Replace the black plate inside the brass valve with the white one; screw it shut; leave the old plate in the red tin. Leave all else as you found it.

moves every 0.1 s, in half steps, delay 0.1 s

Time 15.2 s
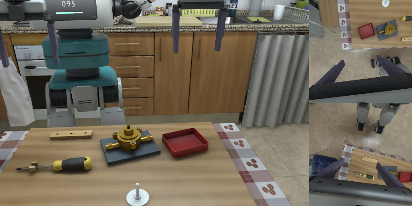C527 R411560431500600500598500518128e338502447 L535554448500600500402500482128e541488523

hold
B504500505
B516500517
B530501532
L502504497 B543502546
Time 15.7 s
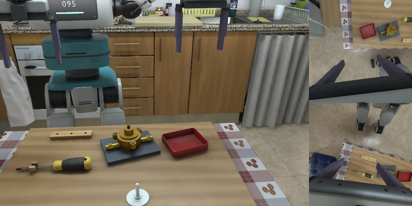C527 R415559427500600500598500521128e340502442 L539553449500600500402500479128e542488523

R504502498 L503504500 B552503555
L504502501 B557503560
B556503560
R501500499 L500500500 B551502555
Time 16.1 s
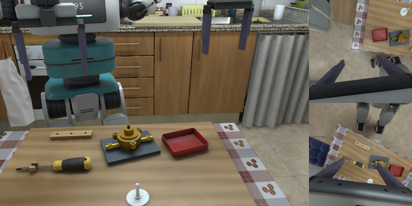C527 R441560406500600500593500538128e363502411 L560554449500600500407500462128e549489524

B542502545
B529501532
R497498502 L498498501 B514501517
R494498502 L497498500
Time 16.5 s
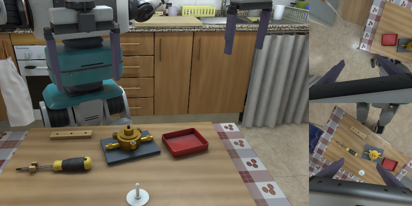C527 R463560393500600500587500549128e389502385 L575554451500600500413500450128e555488524

hold
hold
L500500500
hold
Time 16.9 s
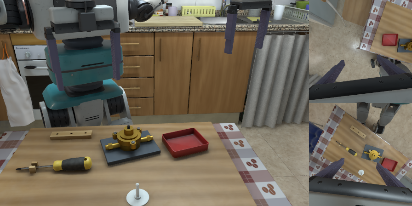C527 R462560394500600500587500549128e388502385 L574554452500600500413500451128e555488524

hold
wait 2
E490503
E465510
E434518
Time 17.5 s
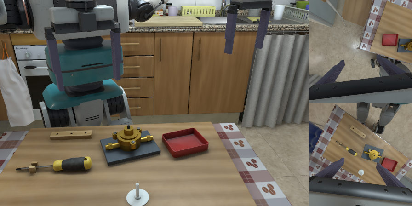C527 R462560394500600500587500549128e388502385 L574554452500600500413500451128e555488524

E411525
E407526
E425521
hold
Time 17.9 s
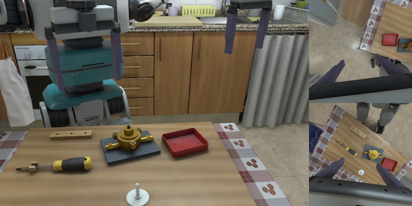C527 R462560394500600500587500549128e388502385 L574554452500600500413500451128e555488524

hold
hold
hold
hold
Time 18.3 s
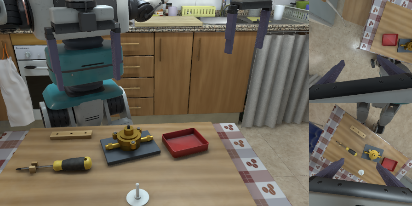C527 R462560394500600500587500549128e388502385 L574554452500600500413500451128e555488524

hold
hold
R494506499500510500460
R487514496500522500460
R479524494501536498460
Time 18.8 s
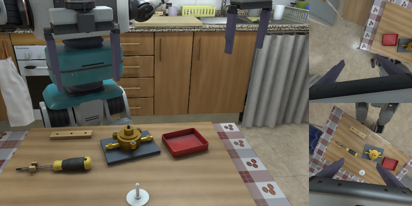C527 R461561394500600500591500542128e387503385 L574554452500600500413500451128e555488524

R472532493503548499500
R467534490503552499460
R467536490503554499460
R467536490502554501460
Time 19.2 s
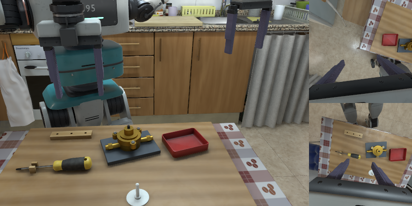C527 R454569392501600501600499504088e378506384 L574554452500600500413500451128e555488524

R467536490500554500460e463506502
R467536490501556498460
R467534490503556499470
R467536490503554499500
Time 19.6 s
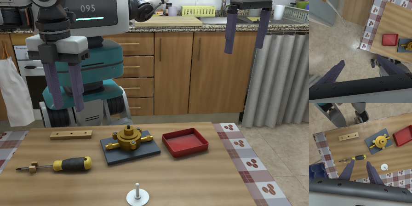C527 R446577389502600502592498462048e370509384 L574554452500600500413500451128e555488524

R469536491501554498500
R466536492502556501500
R467534490502556501500
R467536490501554498500e464510509
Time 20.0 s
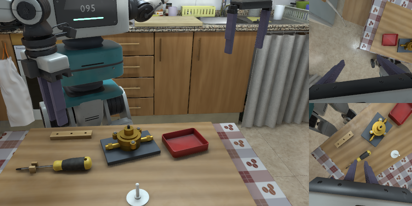C527 R440584388503600502572499431028e364512385 L574554452500600500413500451128e555488524

R467536490501554498500
R467534490503556499500
R467536490503554499500
R471536490500548500500
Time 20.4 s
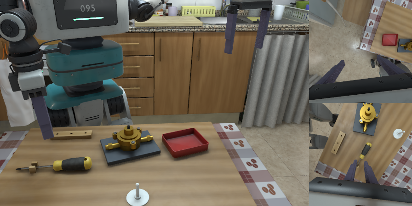C527 R433592385505600501537499407028e356515387 L574554452500600500413500451128e555488524

R475536492500542500500
R482540496502530501500
R490540497500516500500
R496536498500506500500
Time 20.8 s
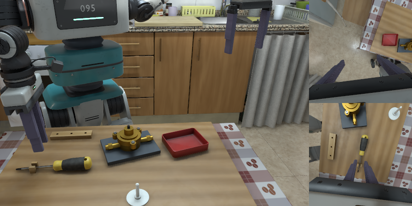C527 R428600384505600501510500400028e351519389 L574554452500600500413500451128e555488524

R500526500500502500500
R500514500
R500504500
hold
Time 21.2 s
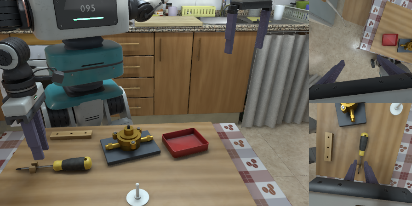C527 R428605384505600500508500400028e351521388 L574554452500600500413500451128e555488524

R500500500
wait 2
R500516500e505498498
R500532500
R500542500500502500500
R498544499
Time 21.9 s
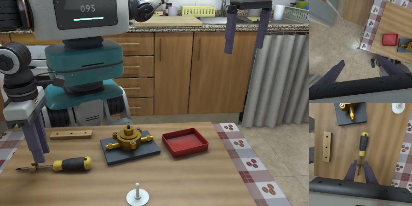C527 R428610384505600500508500400028e352523387 L574554452500600500413500451128e555488524

R498536499
R500526500
R502514501
R499506502501500498500
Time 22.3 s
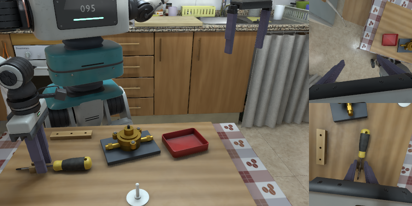C527 R427617384505600501507500400028e353525387 L574554452500600500413500451128e555488524

hold
R500498500500500500472
hold
hold
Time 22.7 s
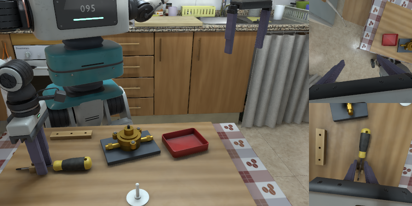C527 R427617384506600501507500400026e353525387 L574554452500600500413500451128e555488524

hold
hold
hold
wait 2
R500482500
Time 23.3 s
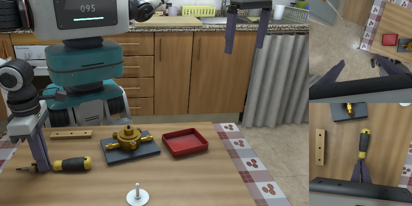C527 R427617384506600501507500400005e353525387 L574554452500600500413500451128e555488524

R500460500
R506436501500500496500
R514422503502496492500
R535428511506490483500
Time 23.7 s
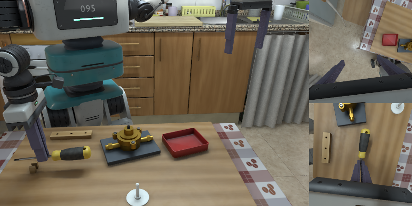C527 R429604384509600501508500400005e350521389 L574554452500600500413500451128e555488524

R557440520509486473500e490486506
R577450525512480462500e488500505
R589458529514476453500e494512504
R593462529515476452500
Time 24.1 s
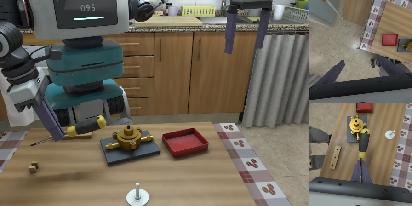C527 R445593390534593513524505403005e348521390 L574554452500600500413500451128e555488524

R593458529513476451500
R589458531513474451500
R586460529514476453500
R572460525512482463500
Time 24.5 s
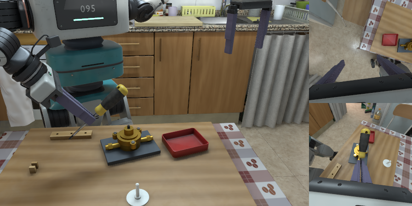C527 R462585395558576529541503409005e349526389 L574554452500600500413500451128e555488524

R555464521508488475500
R537472516503494486500
R521480511501498494500
R508488506
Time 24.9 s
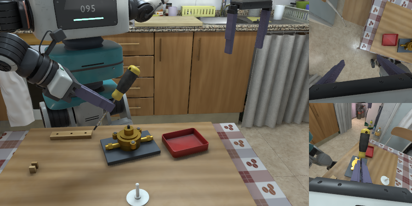C527 R474577400567564537549500413005e355530386 L574554452500600500413500451128e555488524

R502494501
R500498500
hold
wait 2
L503500504500498500500
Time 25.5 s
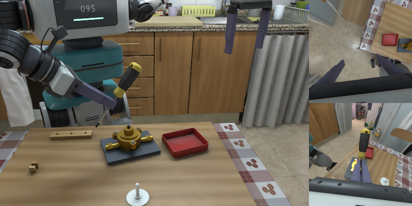C527 R474577400567564537549500413005e355530386 L574554452500600500413500451128e555488524

L505498507497496501500
L508496511496494500500
L513494515496492500500e498500521
L515494519495488502500e496500525
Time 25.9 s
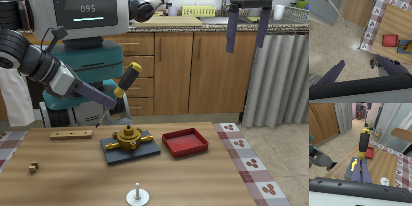C527 R474577400567564537549500413005e355530386 L576553454500600497415498447128e555489528

L517496524494486504500e498506530
L518498527491484504500e499510538
L517498529491482504500e499516542
L514500530488482505500e498520544
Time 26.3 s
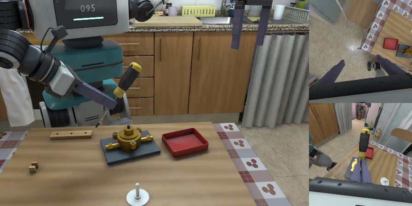C527 R474577400567564537549500413005e355530386 L580552460497600491423492437128e555492536

L515504528487482507500e497524546
L512508526487480509500e498528544
L508512524487480513500e499534542
L503516517486482515500e500542540
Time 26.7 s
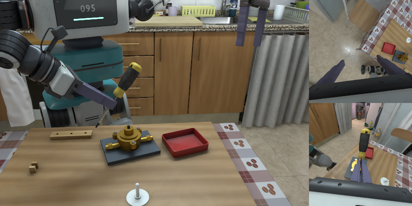C527 R474577400567564537549500413005e355530386 L582554466492597479434479428128e554498546

L497520510484482514500e502548537
L490522502483484516500e505554531
L483524489482488518500e506558523
L477526479483490521500e505556516
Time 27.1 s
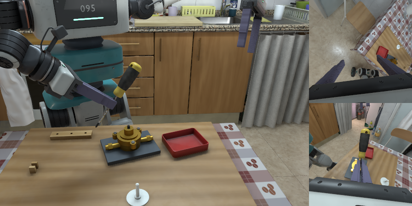C527 R474577400567564537549500413005e355530386 L581558466484593466446464424128e555507552

L469524469483492521500e508558506
L461520458483496521500e511560496
L453514447485500521500
L445510439485502521500e516562477
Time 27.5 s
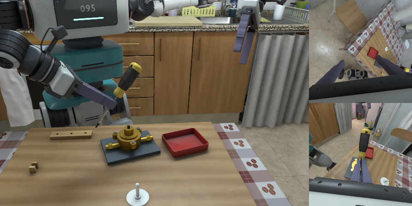C527 R474577400567564537549500413005e355530386 L572563456470583453457444429128e557525553

L440502432485506521500e517554466
L432494426487510518500e518544455
L425486422487512516500e517536448
L420478427488514514500e516526445
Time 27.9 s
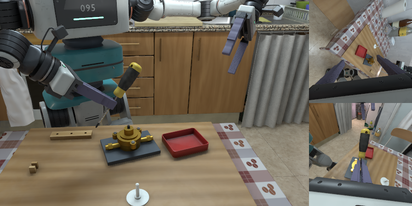C527 R474577400567564537549500413005e355529386 L559563443457574448462433437128e560533546

L416474431490516511500e515516443
L414470435492518507500e514510436
L412468438494518504500e512504436
L412466447495518502500e510492436
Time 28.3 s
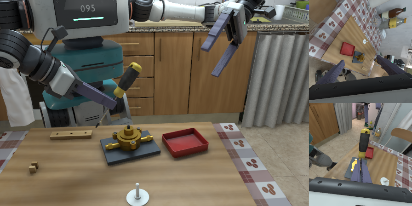C527 R474577400567564537549500413005e355529386 L538556426444566450459426447128e564538529

L415466455496518500500e507486436
L419470462497518496500e505476440
L423472471498516495500e503472445
L428474478501514494500e500470451
